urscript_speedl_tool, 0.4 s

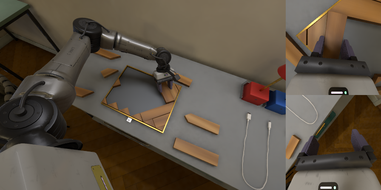R 427 486 -238, 44 88 21, 42 0 -91, 94. L 120 600 346, 17 85 -50, -94 0 -33, 48. Base. Head 56 63. Camera 652, 0 89 45, 100 0 0

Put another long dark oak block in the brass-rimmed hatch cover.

speedl(in_tool([0.000, 0.000, 0.000, 0.00, 0.00, 0.00]), a=5) # right
rq_move(0) # right
speedl(in_tool([-0.002, -0.005, 0.012, 0.00, 0.00, 0.00]), a=5) # left
rq_move(147) # left
set_base([0.000, 0.000, 0.000])
set_head([0.00, 0.00])
